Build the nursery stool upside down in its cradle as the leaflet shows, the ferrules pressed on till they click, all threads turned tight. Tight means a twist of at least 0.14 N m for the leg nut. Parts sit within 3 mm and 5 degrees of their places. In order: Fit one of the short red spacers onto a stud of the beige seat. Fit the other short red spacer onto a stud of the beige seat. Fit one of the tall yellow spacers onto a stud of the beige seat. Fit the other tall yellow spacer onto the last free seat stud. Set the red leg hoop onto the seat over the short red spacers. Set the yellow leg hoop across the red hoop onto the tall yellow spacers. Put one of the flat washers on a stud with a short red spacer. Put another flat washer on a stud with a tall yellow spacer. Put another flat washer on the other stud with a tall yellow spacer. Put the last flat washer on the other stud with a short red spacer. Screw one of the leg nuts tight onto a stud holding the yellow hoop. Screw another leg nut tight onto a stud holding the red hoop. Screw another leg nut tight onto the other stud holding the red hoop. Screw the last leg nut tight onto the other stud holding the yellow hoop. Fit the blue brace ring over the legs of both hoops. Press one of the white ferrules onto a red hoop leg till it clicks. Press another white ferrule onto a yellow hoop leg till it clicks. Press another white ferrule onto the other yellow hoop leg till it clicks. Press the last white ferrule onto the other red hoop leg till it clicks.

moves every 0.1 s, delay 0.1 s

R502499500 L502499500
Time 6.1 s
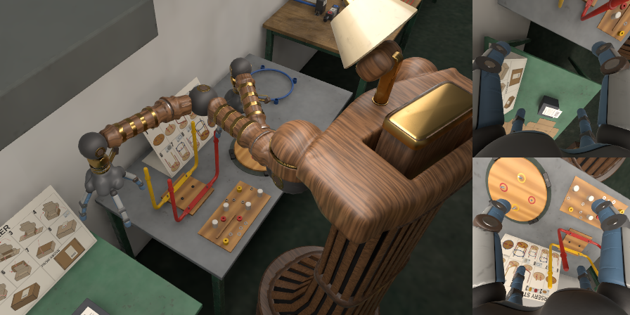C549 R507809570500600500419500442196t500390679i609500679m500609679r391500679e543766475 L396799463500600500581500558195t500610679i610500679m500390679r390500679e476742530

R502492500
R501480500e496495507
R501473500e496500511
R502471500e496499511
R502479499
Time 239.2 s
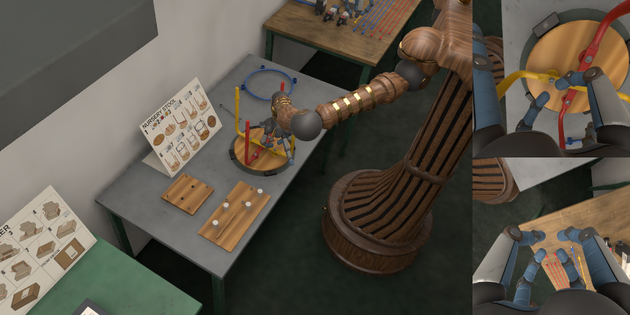C549 R665796771500600500513500599040t500470679i530500679m500530679r471500678e769739761 L551871597500600500410500456021t500523663i644500659m500483663r354500658e563749506

Lt500499499m500502498
Lt500497497i499500501m500506495r502500502
Lt500498500i502500498m500499500r500500499
Li502500498
Lr498500498
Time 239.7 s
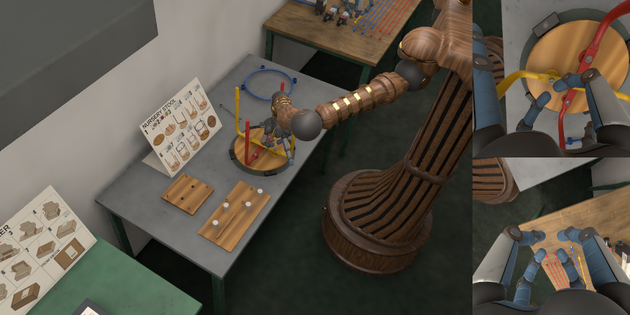C549 R665796771500600500513500599040t500470679i530500679m500530679r471500678e769739761 L551871597500600500410500456014t500518662i644500659m500485661r357500660e563749506

Lr495500496
L500501499501499500500i503500497
L500505499503496499500r497500497
L500509499505492498500
L500512499507490498500
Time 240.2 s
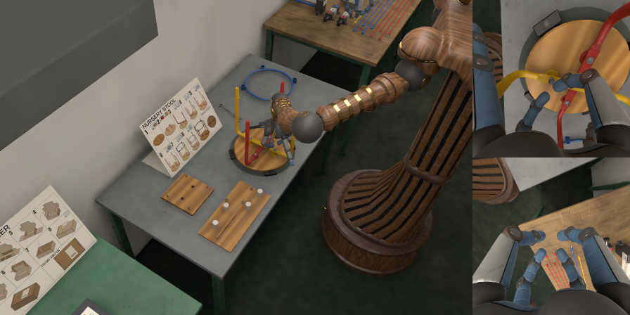C549 R665796771500600500513500599040t500470679i530500679m500530679r471500678e769739761 L551873597502600503412503452016t500518663i644500660m500482663r354500657e564751505

L500512499506491499500e509514489
L500512498504495499500
L500511499
L501508500
L501505500
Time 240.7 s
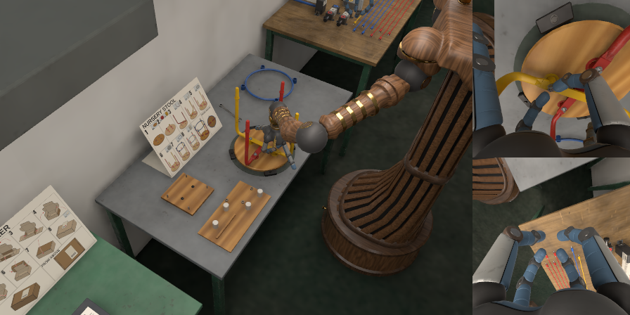C549 R665796771500600500513500599040t500470679i530500679m500530679r471500678e769739761 L551879597503599510418509444016t500518663i644500660m500482663r354500657e568758500

L500502499
hold
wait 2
Lt500497500i502500498m500503500
Lt500495500m500505500
Lt500495500
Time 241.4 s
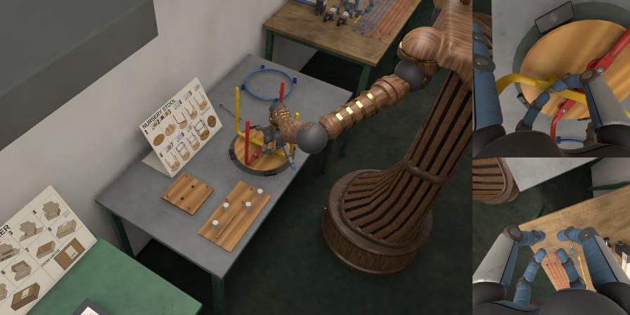C549 R665796771500600500513500599040t500470679i530500679m500530679r471500678e769739762 L551880597503599510418508444015t500517663i644500660m500483663r354500657e568759501

Lt500495500m500501500
Lt500496496m500508494r501500501
Lt500488489i499500500m500520483r507500506
Lt500481481i496500504m500530472
Lt500479480i493500505m500530471r508500506
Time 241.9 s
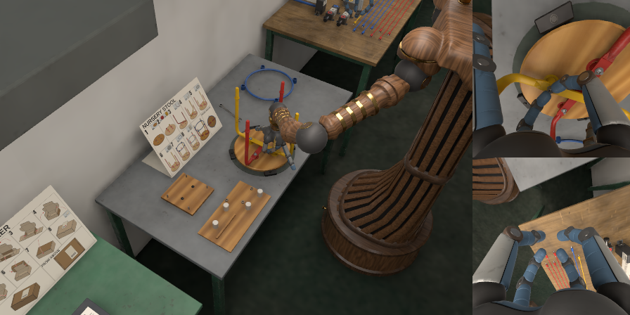C549 R665796771500600500513500599040t500470679i530500679m500530679r471500678e769739762 L551880597503599510418508444008t500514663i642500662m500486662r356500659e568759501

Lt500478480i493500505m500531471r508500506
Lt500480481i492500506r508500506
Li492500505r508500505
Lr508500505
Lr508500505
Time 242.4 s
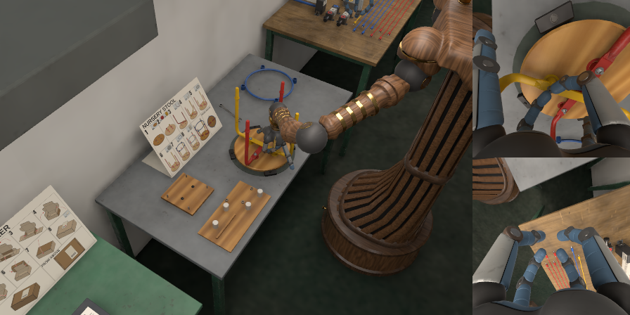C549 R665796771500600500513500599040t500470679i530500679m500530679r471500678e769739762 L551880597503599510418508444006t500512662i630500670m500487662r368500669e568759501

Li494500503r508500505
Li493500504r509500505
hold
Li495500502
Lr503500501
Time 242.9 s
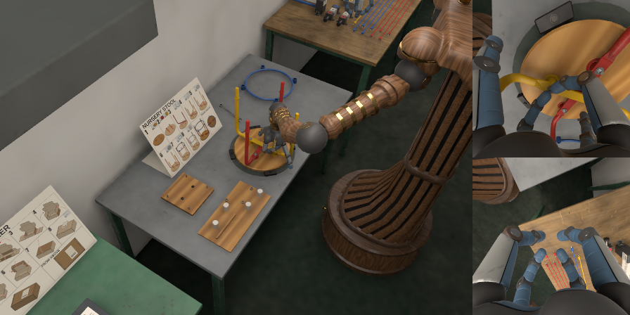C549 R665796771500600500513500599040t500470679i530500679m500530679r471500678e769739762 L551880597503599510418508444006t500512662i621500675m500487662r381500676e568759501

hold
Li498500501r502500501
hold
L501500499500501500500
L501500499500504500500
L501500499500507500500
L500500499500509500500
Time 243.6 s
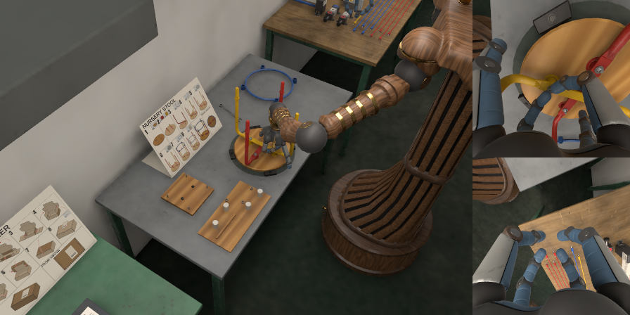C549 R665796771500600500513500599040t500470679i530500679m500530679r471500678e769739762 L551880597504599510415508447006t500512662i616500677m500487662r384500677e568758501

L500500499500510500500
L501500499500509500500
L501500500500509500500
L501500500500509500500
L500500500500509500500
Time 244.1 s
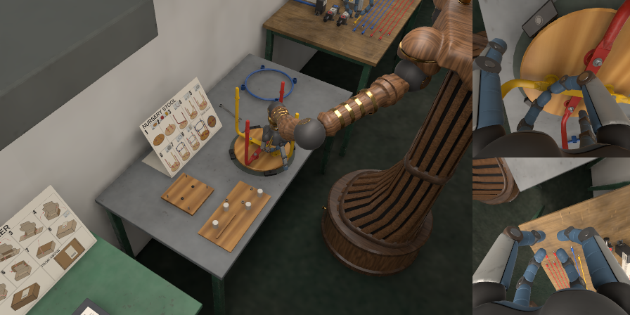C549 R665796771500600500513500599040t500470679i530500679m500530679r471500678e769739762 L551880597505599509407508463006t500513662i616500677m500487662r384500677e566756503

L500500499500509500500e496495505
L500500499500509501500
L500500500500509501500
L500500500500509500500
L501500500500509500500
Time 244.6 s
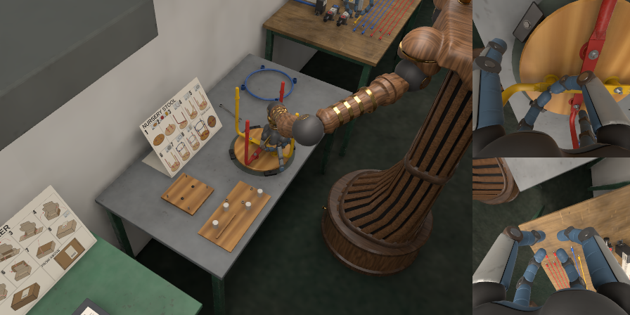C549 R665796771500600500513500599040t500470679i530500679m500530679r471500678e769739762 L551880597506599508402508480006t500512662i616500677m500487662r384500677e565754505

L501500499500509500500
L501500499501509500500
L501500499500509500500
L501500499500509500500
L500500500500509500500
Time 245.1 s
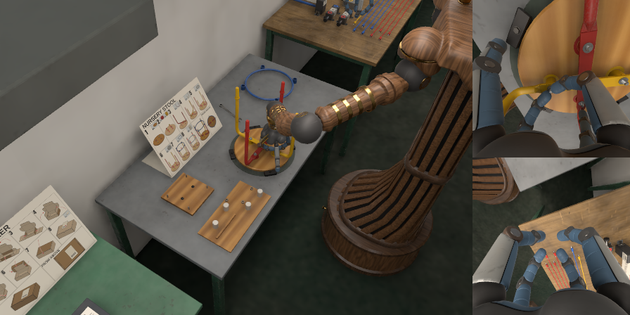C549 R665796771500600500513500599040t500470679i530500679m500530679r471500678e769739762 L551880597508599507400508497006t500513663i616500677m500487662r384500677e563753506

L500500500500509500500e495496509
L500500499500510500500
L500500499500510500500
L501500499500509500500
L501500500500509500500
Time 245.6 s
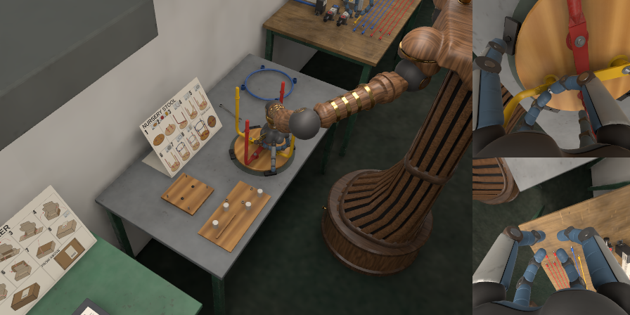C549 R665796771500600500513500599040t500470679i530500679m500530679r471500678e769739762 L551880597509599505401508515006t500513662i616500677m500487663r384500677e562750509

L501500500500509500500t500479480m501530472
L501500500501509500500
L501500500501509500500
L500500499500509500500
L500500500500510500500
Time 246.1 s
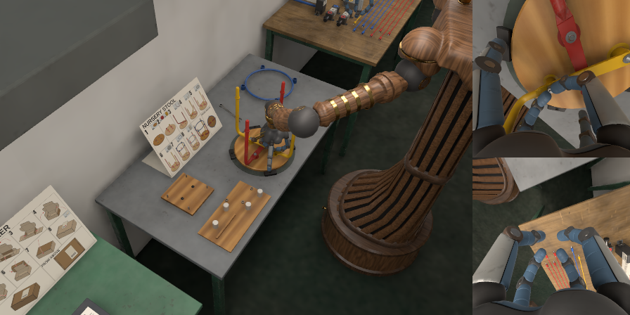C549 R665796771500600500513500599040t500470679i530500679m500530679r471500678e769739762 L551880597510599504405508531006t500512663i616500677m500487663r384500677e561750510

L501500500500510500500
L501500500500509500500
L501501500500509500500
L501500500500510500500e497497506
L501500499500510500500
